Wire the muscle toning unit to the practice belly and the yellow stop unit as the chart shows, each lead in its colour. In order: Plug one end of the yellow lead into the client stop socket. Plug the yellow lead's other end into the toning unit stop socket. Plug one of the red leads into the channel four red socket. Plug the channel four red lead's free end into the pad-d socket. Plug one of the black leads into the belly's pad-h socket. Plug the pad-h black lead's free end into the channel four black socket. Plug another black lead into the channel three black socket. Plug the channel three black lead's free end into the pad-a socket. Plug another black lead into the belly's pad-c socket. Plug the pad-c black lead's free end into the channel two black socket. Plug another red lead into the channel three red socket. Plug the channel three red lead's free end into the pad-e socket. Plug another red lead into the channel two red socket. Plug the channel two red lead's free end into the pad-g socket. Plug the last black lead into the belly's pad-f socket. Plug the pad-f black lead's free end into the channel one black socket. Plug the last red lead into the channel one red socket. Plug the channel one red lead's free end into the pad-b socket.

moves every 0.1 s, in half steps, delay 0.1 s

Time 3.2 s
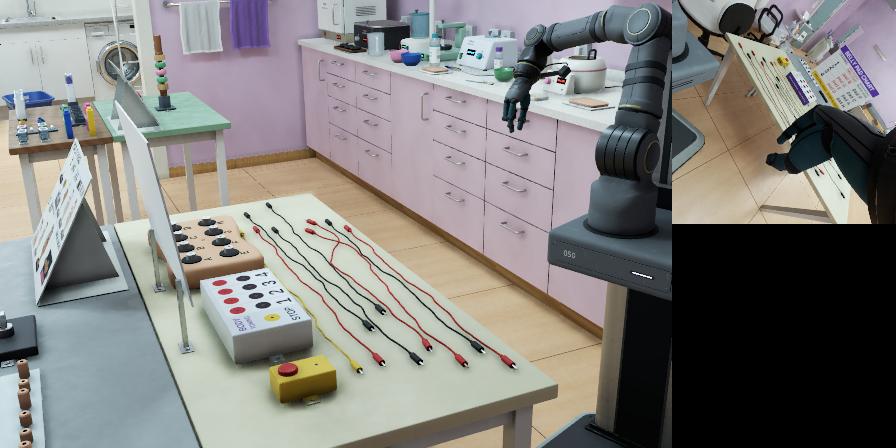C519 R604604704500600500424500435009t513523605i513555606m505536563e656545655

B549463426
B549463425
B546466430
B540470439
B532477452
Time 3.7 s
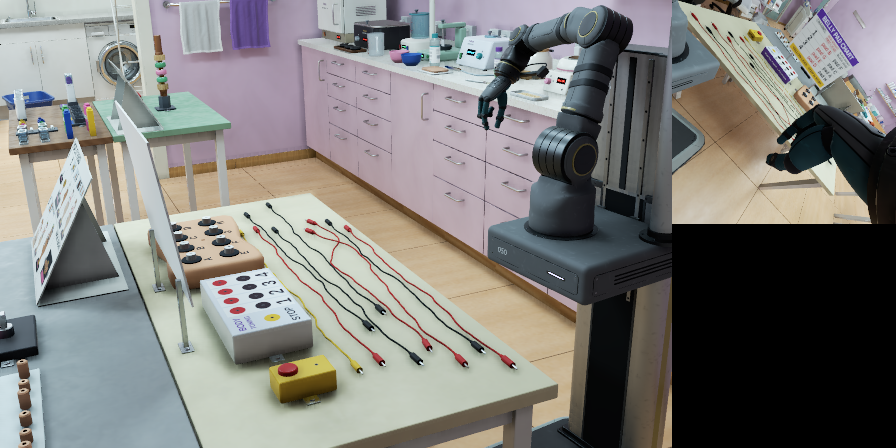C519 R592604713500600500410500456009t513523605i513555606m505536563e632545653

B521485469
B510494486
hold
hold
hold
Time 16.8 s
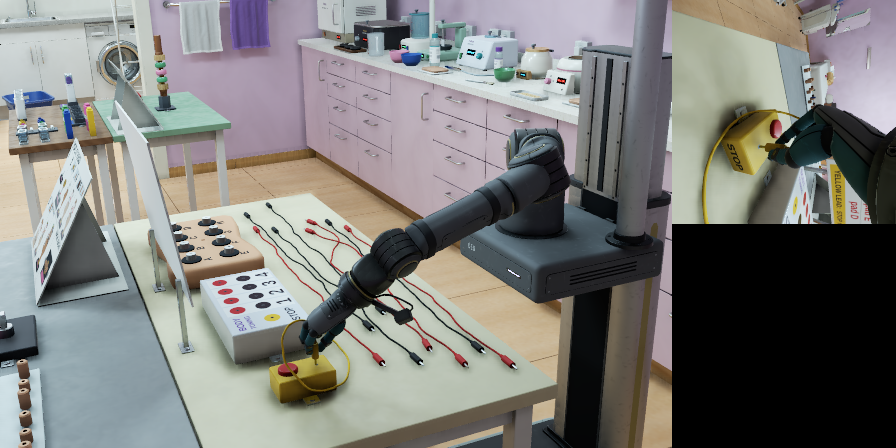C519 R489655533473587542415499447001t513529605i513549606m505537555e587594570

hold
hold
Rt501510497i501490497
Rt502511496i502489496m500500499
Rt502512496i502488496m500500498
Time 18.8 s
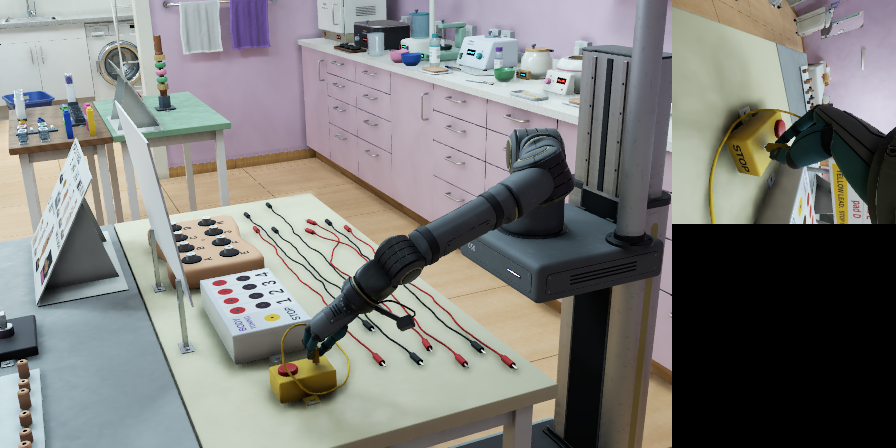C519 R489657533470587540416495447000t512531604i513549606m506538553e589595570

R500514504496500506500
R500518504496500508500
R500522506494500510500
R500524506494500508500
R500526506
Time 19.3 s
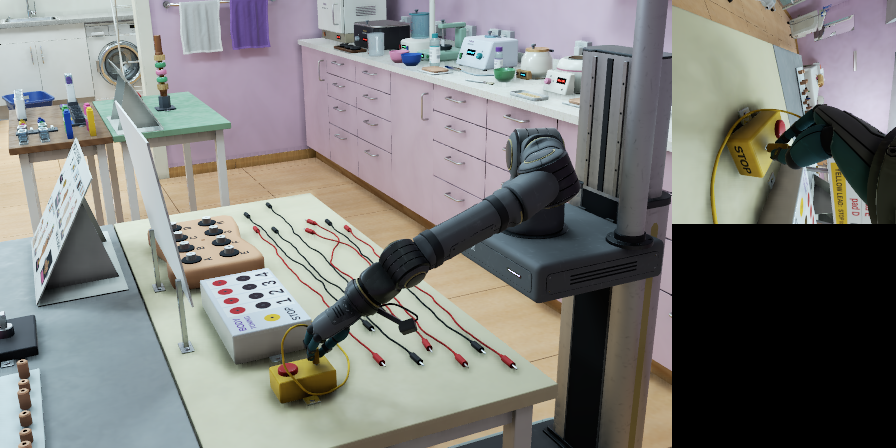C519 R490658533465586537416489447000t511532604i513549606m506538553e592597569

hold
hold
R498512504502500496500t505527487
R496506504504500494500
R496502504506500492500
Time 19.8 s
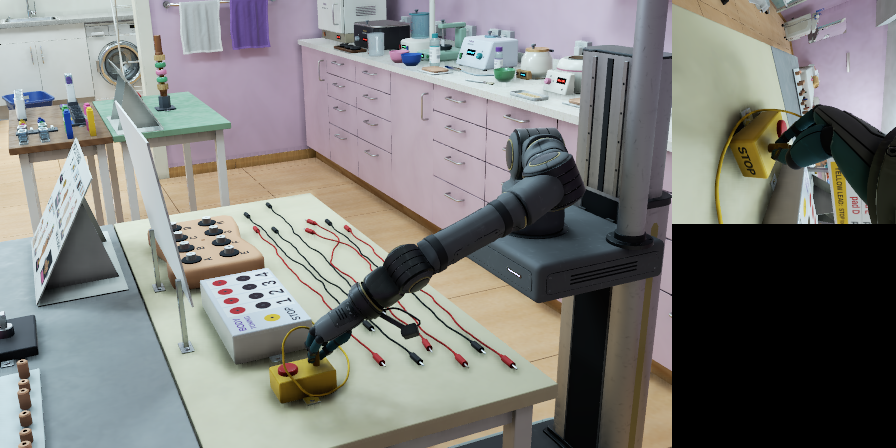C519 R490659533464586535416487447000t510532604i513550606m506538553e593597569

hold
hold
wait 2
R498502502t502514495i503483494
R500498502500500500500t499500500i500499500
Rt500499500i500501500
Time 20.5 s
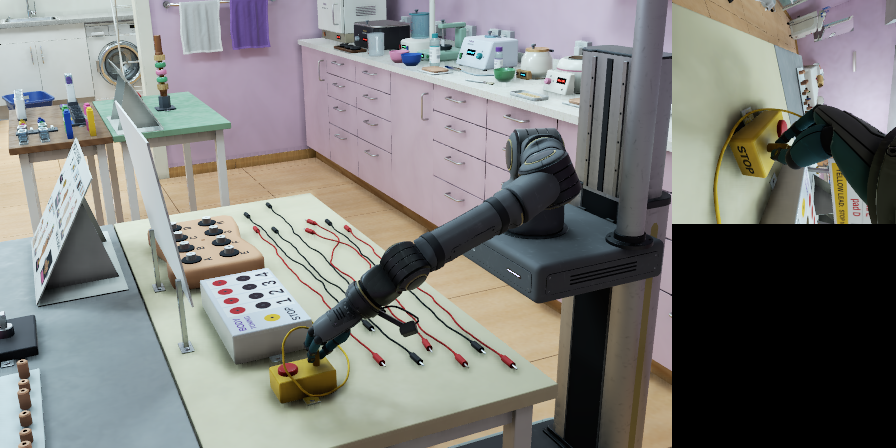C519 R490658533466586537416490446000t511531604i513550607m506538553e591596569

R500496502t500499500i500501500
R500482500t500498499i500501499
R500464506t500498499i500502499
R489440534494502494500t501493500i500506499m500500502
R475426573491504486500t502495501i500505499m500499506e483408521
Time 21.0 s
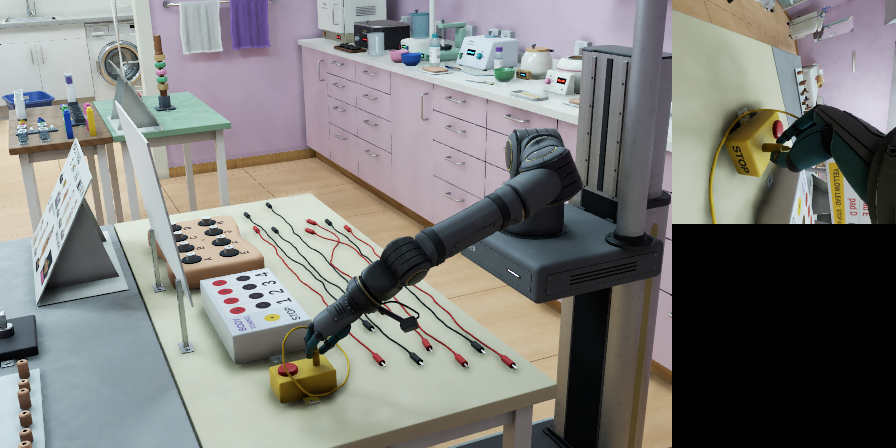C519 R490654534467587537416491446006t511527604i513554606m506537553e592593570

R458434619485508477500i500502500m500500505
R447452650483510475500i500499500m500500502
R442472670483510475500m500499503
R444482678485508479500i499499500m500499503
R443488688489506484500m500500504
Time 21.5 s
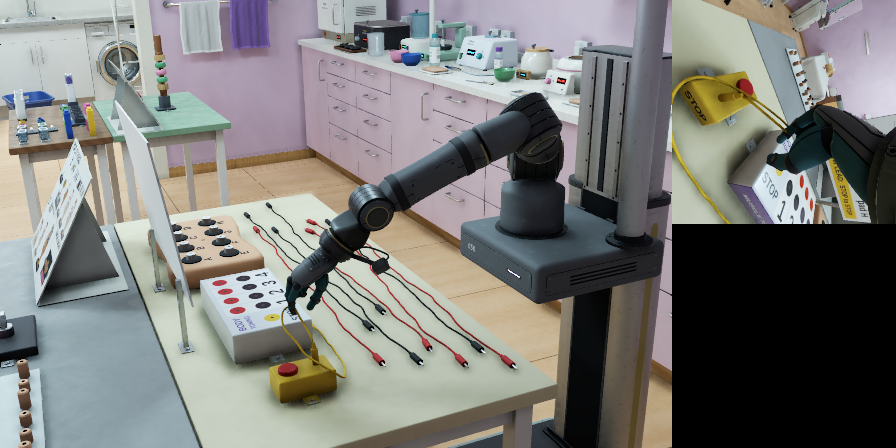C519 R480645562483594529412499452009t512524605i513555606m506536560e580569582

R449496682491504486500m500500502
R452500678
R454502678496502494500m500500501e430460616
R456508679496504498500e436474614
R458514679496506500500
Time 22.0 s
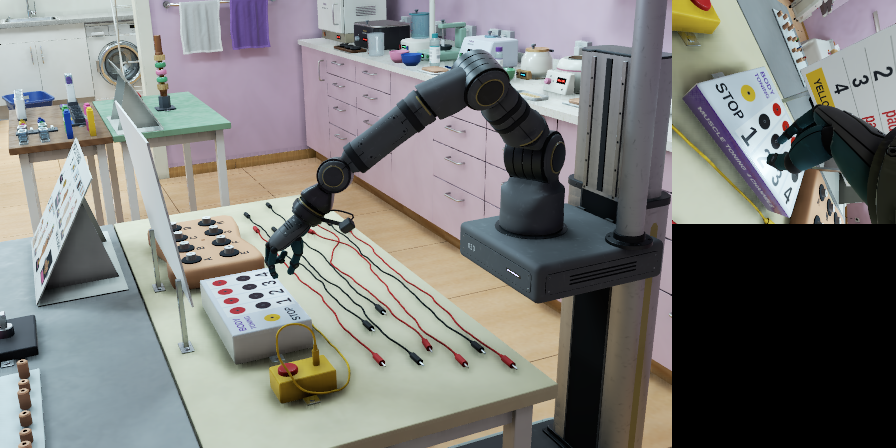C519 R470645599490596525411502454009t512524605i512555606m506536562e563557605

R456522677498510500500
R458534673498512502500
R463556653498514502500
R469574627498512504500
R479574583
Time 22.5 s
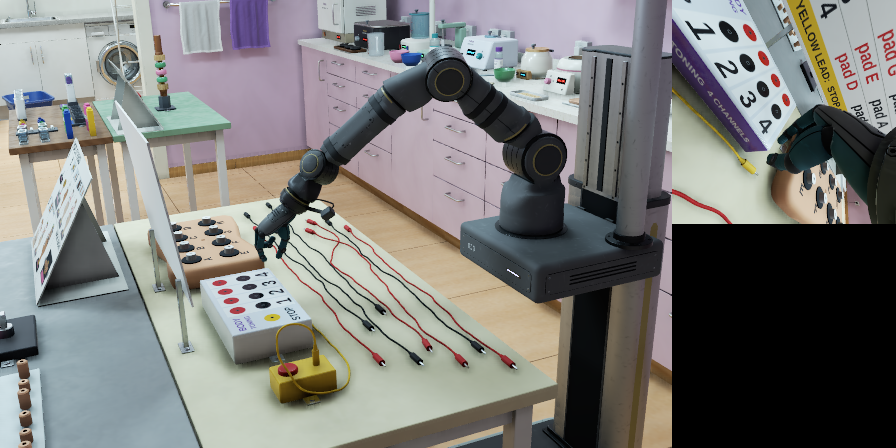C519 R462654632491597524408501461009t512524605i512555606m506536562e551560627

R488560544
R495536516
hold
hold
hold
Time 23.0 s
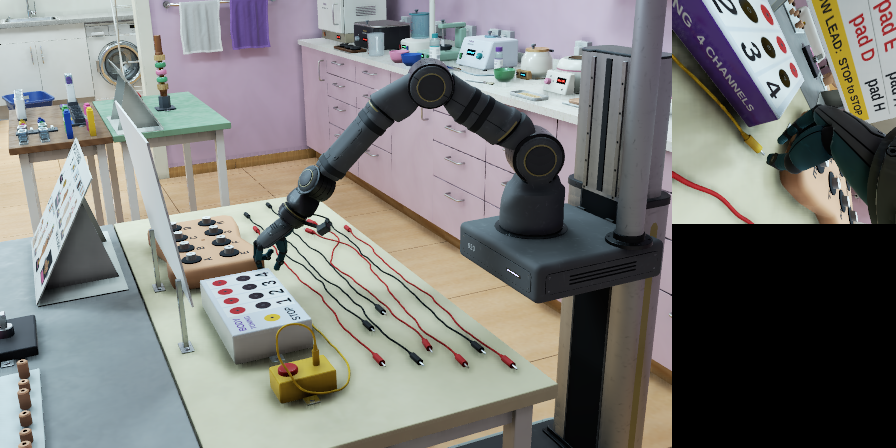C519 R460662637490597524407500462009t512524605i512555606m506536562e547564635

R500500500
hold
hold
hold
R500500500
R502502500
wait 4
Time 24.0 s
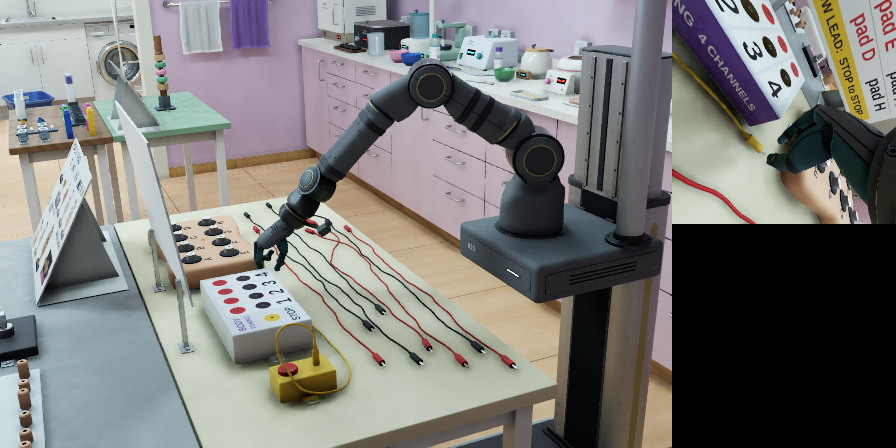C519 R461662637490597524407500463009t512524605i512555606m506536562e547564635

R502500494500498500500
R504502490500496500500
R511510482500490500500
R513520478500484500500
R513532480500484500500
R508538486500486500500
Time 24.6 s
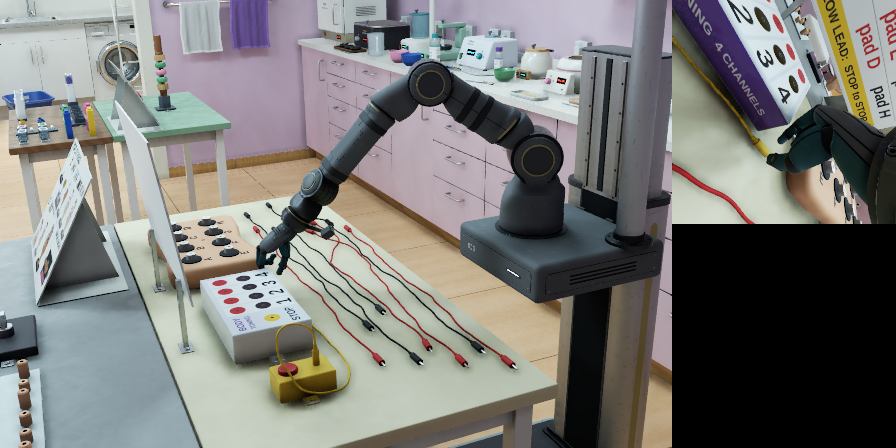C519 R462665634488597523410500456009t512524605i512556606m506536562e547565640

R506536490
R504532488
R506526486
Ri501498499
R507520484504496496500
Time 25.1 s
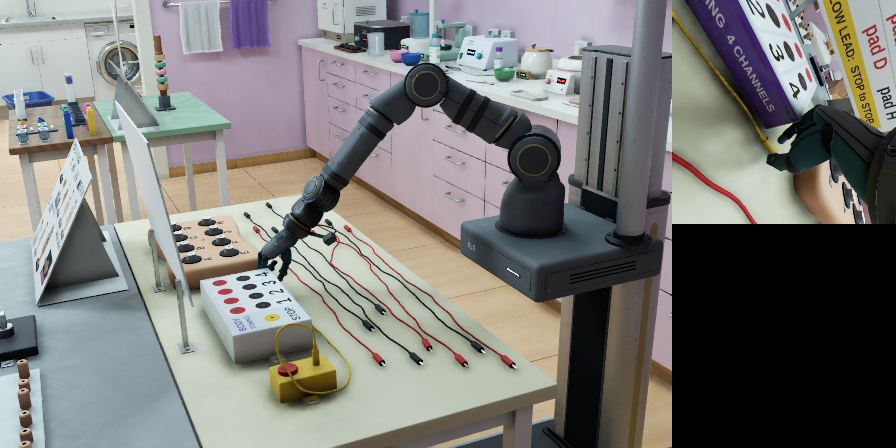C519 R462667635487597521411498455009t512524605i512556606m506536562e546568647

hold
R507518484
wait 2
R506514486
R504510488506498496500
R500500494506502496500
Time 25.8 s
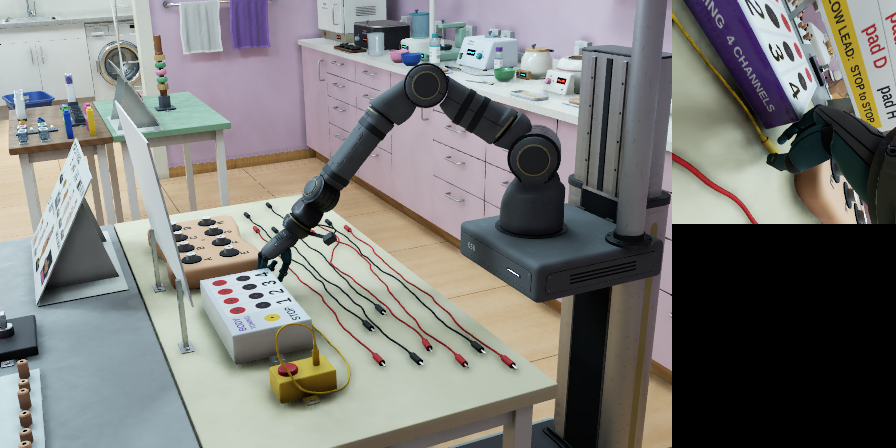C519 R462667635488597520411498455009t512524605i513554605m506536562e546568646

R498488500506506498500i500501501
R494478506506510498500
R492470510506512500500
R492472512504510500500
R492478512502508500500
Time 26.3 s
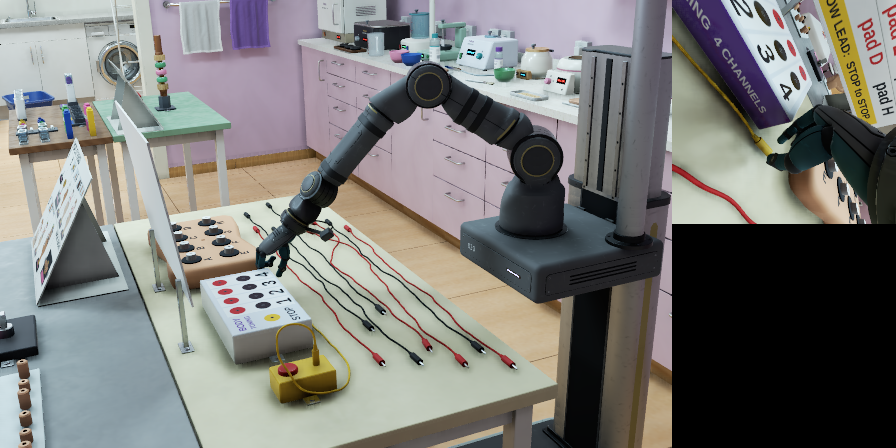C519 R461663636490597523408500461009t512524605i513556606m506536562e547565637

R496488508
hold
hold
hold
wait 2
R502500498498502500500
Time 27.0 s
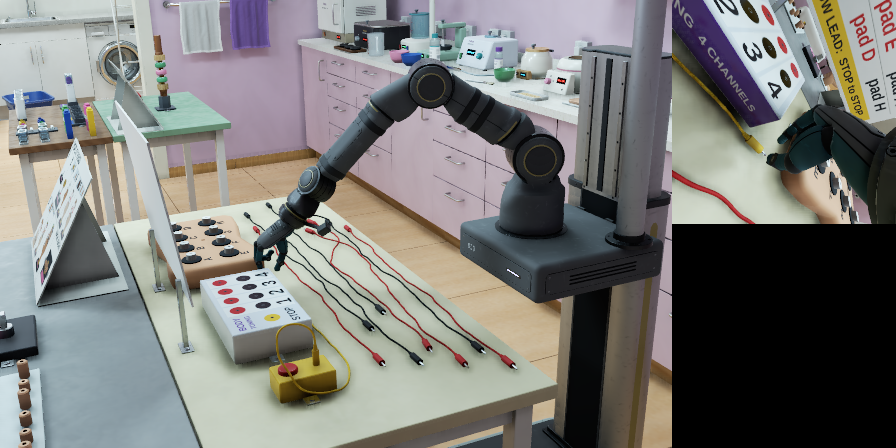C519 R461662637490597524407500463009t512524605i513556606m506536562e547564635

R504500494492502498500e500500492
R506502490484506493500
R508504486476506491500
R506510488472510489500
R506518494470510489500
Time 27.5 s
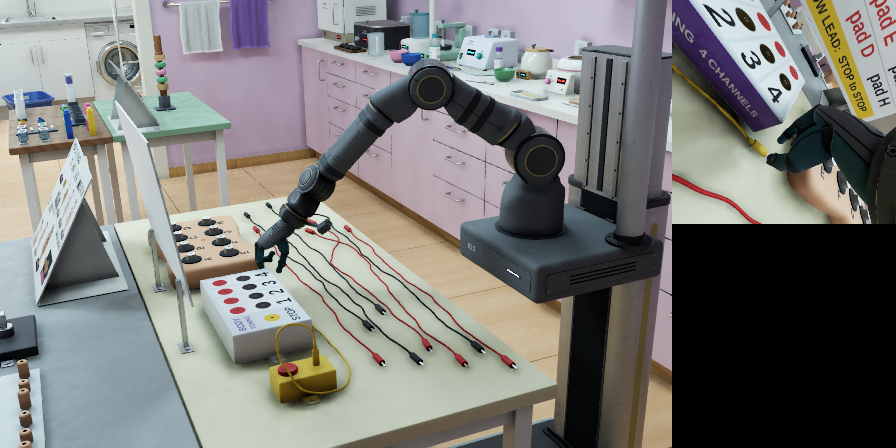C519 R462663635495599513406500466009t512524605i513556606m506536562e547565634

R504530498478508493500
R502538498
R500536498
R500526498
R500514500
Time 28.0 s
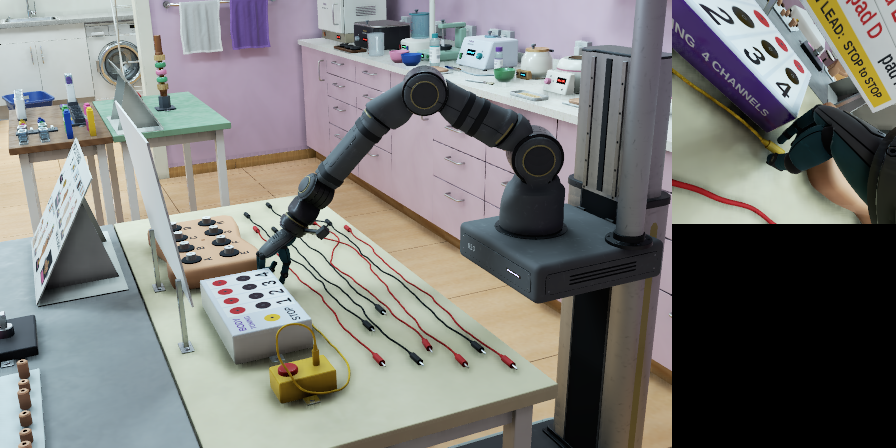C519 R463669634499600504405500469009t512524605i513556606m506536562e544569638

hold
hold
hold
Rt500506500i500494500
hold
Rt500506500i501492500
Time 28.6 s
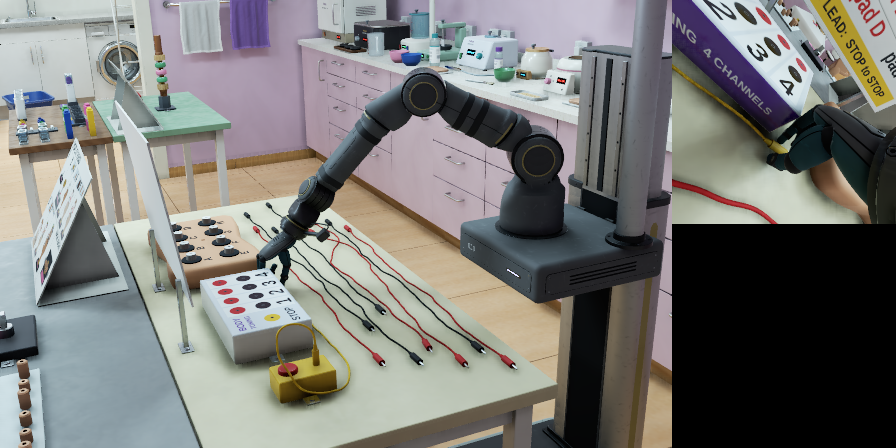C519 R463670634498600504405499469006t513526605i512554606m506536562e544569638

Rt500506499i501491499
R500504502500500498500t500506500i501491499
Rt500504499i501492498m500500499
Rt501506498i502491497m500500498
R502504500m500500497
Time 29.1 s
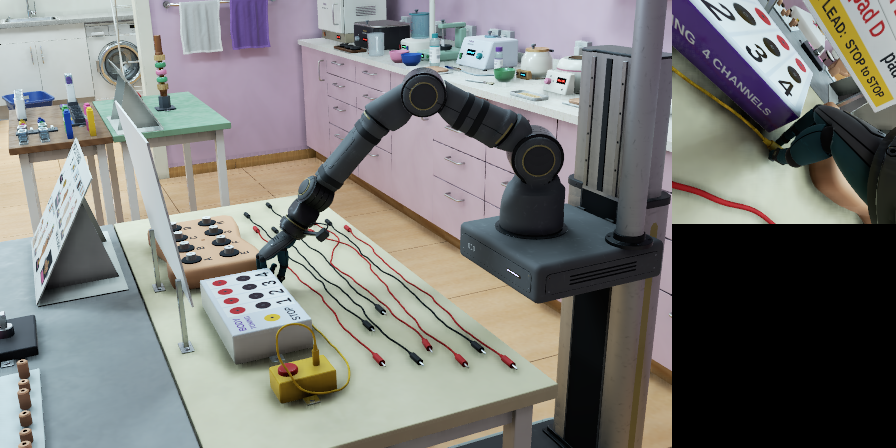C519 R462669634498600504405500469001t512529605i513550607m506536562e544569638

Rm500500497
Ri501492497m500500497
hold
hold
R504502504500498500500m500500498
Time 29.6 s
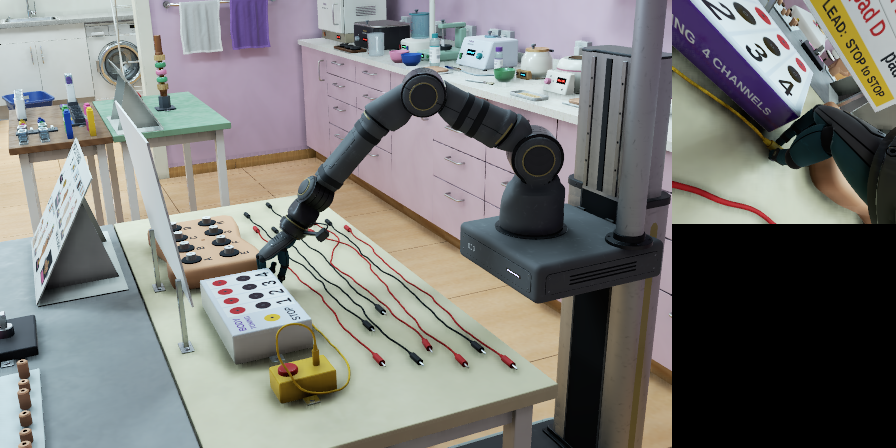C519 R463670634499600504405500469001t513530605i513550606m506536558e544569638

R510502508500494500500
R517502517500488500500
R525502525500482498500
R529500527500478498500
R531500529500478498500
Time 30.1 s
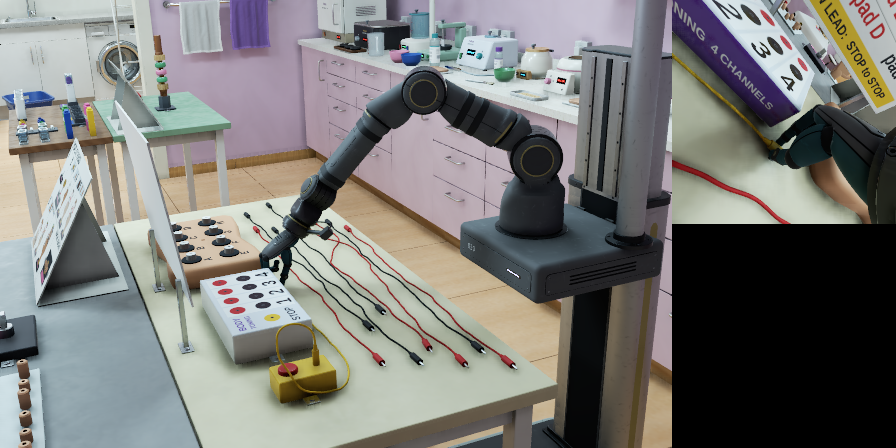C519 R465670637498600503407500463001t513530605i513550606m506536556e545568643

R527500523500482500500
R519500519500488500500
R512500510500492500500
hold
hold
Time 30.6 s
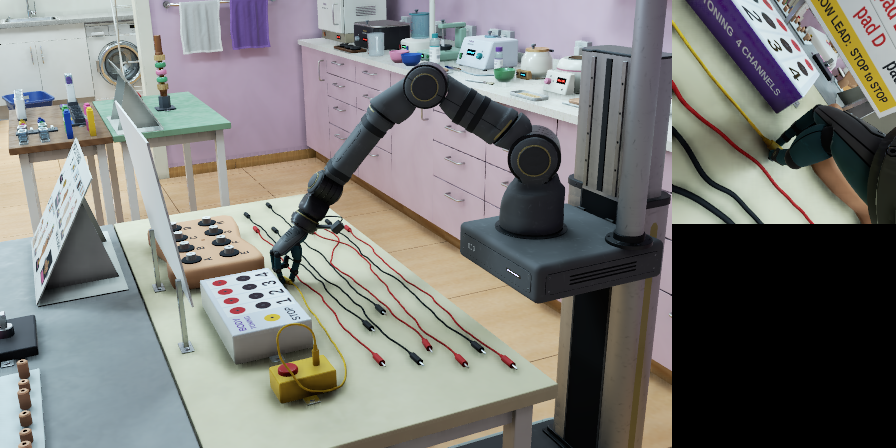C519 R470670641498600503412500453001t513529605i513550606m506536556e547567647

hold
Rt500505499i501495499
Rt500502500i500498500
Rt500499500i500501500
Rt500499500
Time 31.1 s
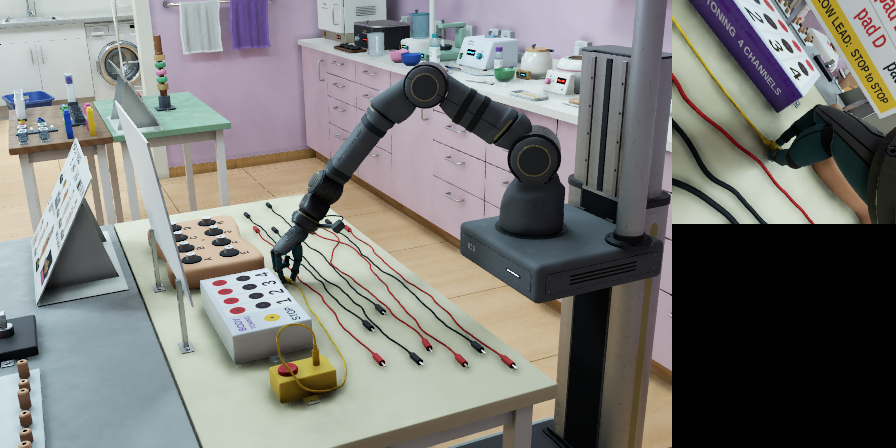C519 R470669641498600503412500453002t513528605i513550606m506536556e547567647

Rt500498500i500502500
Rt500498500i499503500
Rt500494499i499506499m500500501
Ri499506499m500499503
Rt500495499i500504499
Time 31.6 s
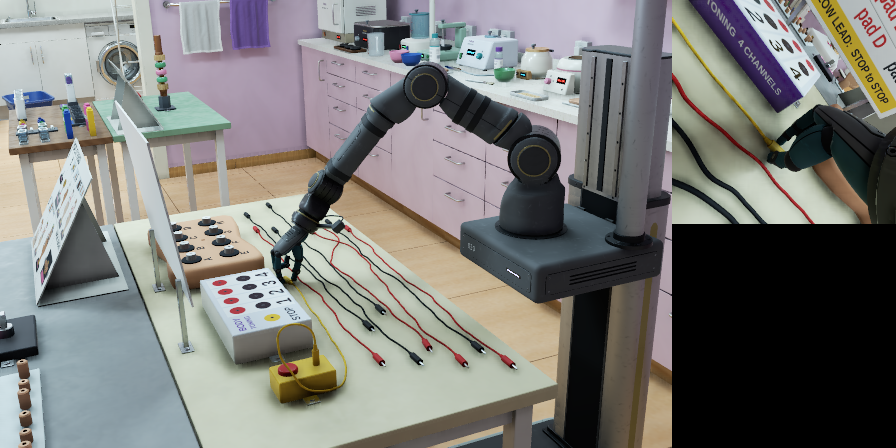C519 R470670641498600503412500453009t513524605i512555605m506536557e547567647

Rt500499500i500501500m500499503
R500498500t500501500i500499500
R500490500m500500502
R500480498504500502500
R502474496514498508500
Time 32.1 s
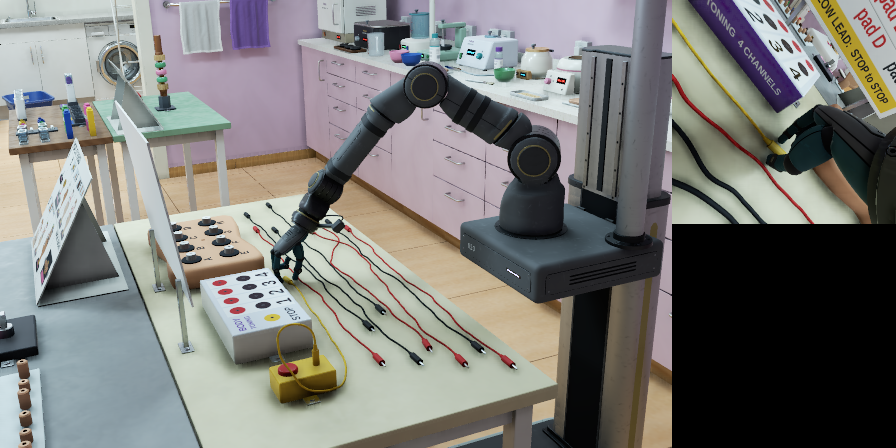C519 R470668641498600504412500453010t513523604i513556605m506535561e547566646

R504474492525496515500m499501501
R508482490535496519500
R512486490539494519500
R510486492539494519500m500501501
R504480492539494523500
